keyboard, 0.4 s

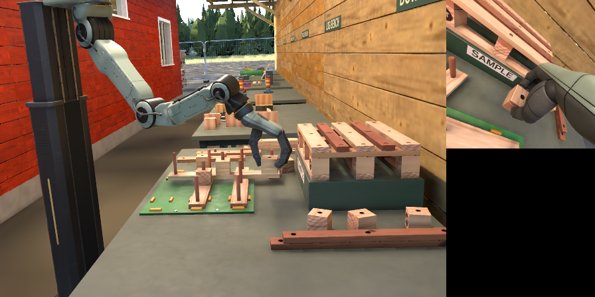R 128 330 1241, 1 100 -1, 99 -1 -17, 44, tips 20 25 148, 28 88 150, 6 88 150, -17 82 145. Base. Camera 459, -1 22 97, 100 5 0

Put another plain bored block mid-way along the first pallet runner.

> a50 r24 w69 q3 x15
